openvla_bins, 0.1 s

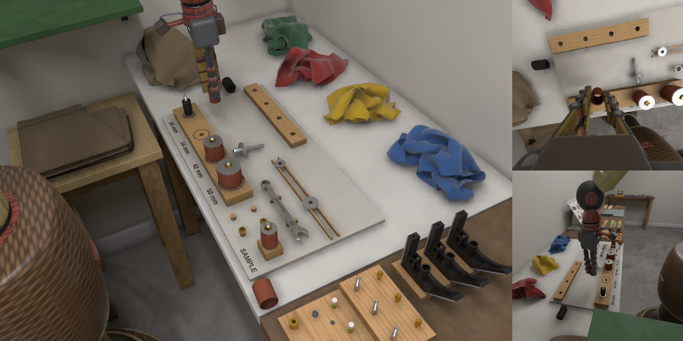R -99 -192 1044, 10 72 69, 30 64 -71, 24. Base. Camera 705, -7 -72 -69

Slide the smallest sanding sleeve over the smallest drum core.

112 123 130 127 124 124 39 128 128 128
